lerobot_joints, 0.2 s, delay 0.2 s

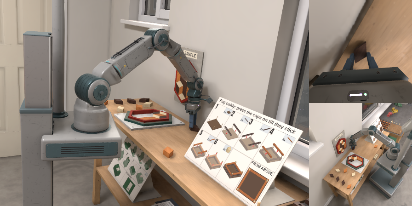R joints -27 52 -5 83 2 43 62, 619 232 32, 5 -4 -100, -63 -77 0, 38. Torso joints 481. Base. Camera -51 -1260 585, 28 92 -27, 96 -26 9
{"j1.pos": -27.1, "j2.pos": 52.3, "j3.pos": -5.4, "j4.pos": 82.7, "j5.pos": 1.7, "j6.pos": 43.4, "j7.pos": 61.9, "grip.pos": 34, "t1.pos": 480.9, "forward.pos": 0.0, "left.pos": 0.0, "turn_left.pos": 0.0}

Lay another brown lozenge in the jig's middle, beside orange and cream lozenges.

{"j1.pos": -28.3, "j2.pos": 48.4, "j3.pos": -6.6, "j4.pos": 83.6, "j5.pos": 2.4, "j6.pos": 46.2, "j7.pos": 64.7, "grip.pos": 26, "t1.pos": 480.8, "forward.pos": 0.0, "left.pos": 0.0, "turn_left.pos": 0.0}
